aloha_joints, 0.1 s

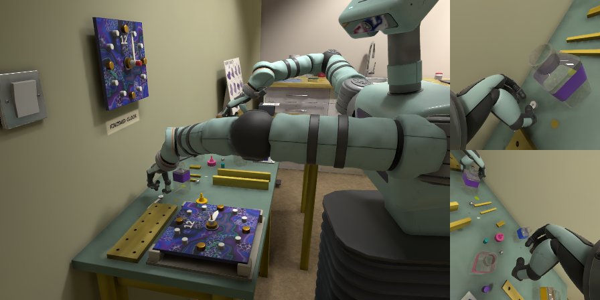R joints 106 112 -94 125 -116 61 -154, 469 -383 143, 0 0 -100, 100 0 0, 16, tips 13 19 90, 14 60 91, 5 36 62. L joints 105 16 -100 49 101 -46 48, 671 -69 12, -1 0 -100, -90 45 1, 9, tips 14 -24 91, 15 -55 92, 5 -37 62. Torso joints 187. Base. Camera 393 710 430, 10 -94 -34, -99 -10 -1
[1.833, 0.286, -1.748, 0.851, 1.760, -0.803, 0.845, 0.12, 0.014, -0.024, 0.091, 0.015, -0.055, 0.092, 0.005, -0.037, 0.062, 1.856, 1.955, -1.644, 2.175, -2.028, 1.065, -2.690, 0.20, 0.013, 0.019, 0.090, 0.014, 0.060, 0.091, 0.005, 0.036, 0.062, 0.187, 0.000, 0.000, 0.000]

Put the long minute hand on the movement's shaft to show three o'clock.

[1.829, 0.286, -1.750, 0.853, 1.754, -0.798, 0.848, 0.11, 0.014, -0.023, 0.090, 0.014, -0.055, 0.092, 0.005, -0.037, 0.062, 1.856, 1.955, -1.644, 2.175, -2.028, 1.065, -2.690, 0.20, 0.013, 0.019, 0.090, 0.014, 0.060, 0.091, 0.005, 0.037, 0.062, 0.187, 0.000, 0.000, 0.000]
